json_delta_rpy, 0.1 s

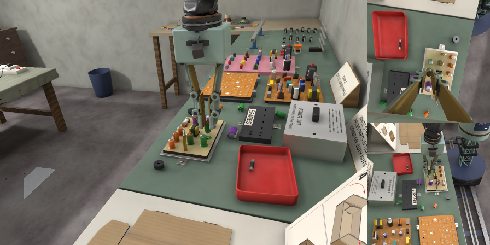R 606 -489 77, 0 0 -100, 2 100 0, 16. Camera -7 -659 417, 82 32 -48, 32 -94 -9

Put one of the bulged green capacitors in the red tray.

{"arm": {"position": {"x": -3.5, "y": -11.1, "z": 4.8}, "grip": 0.04}}
